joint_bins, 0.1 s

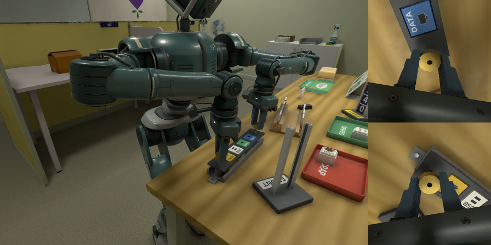R joints 98 36 -100 118 -87 82 -164, 377 -103 909, 0 0 -100, -91 42 0, 28. L joints 82 47 -83 135 87 -94 164, 306 145 909, -1 0 -100, -97 23 1, 28. Torso joints 348. Base. Camera 740 -466 1266, -75 49 -45, 55 84 0

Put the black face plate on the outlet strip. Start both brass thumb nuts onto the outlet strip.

127 128 128 128 127 128 128 0 127 128 127 128 127 128 128 0 128 128 128 128
